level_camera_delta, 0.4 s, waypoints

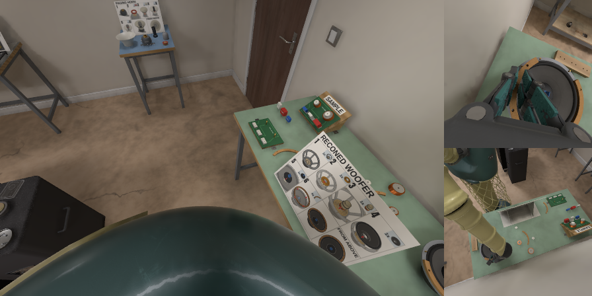R 853 652 58, 20 84 -50, -92 -2 -39, 12. Base. Camera 807, 0 80 60, 100 0 0

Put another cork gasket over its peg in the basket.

R499511500500500500495 B500500500
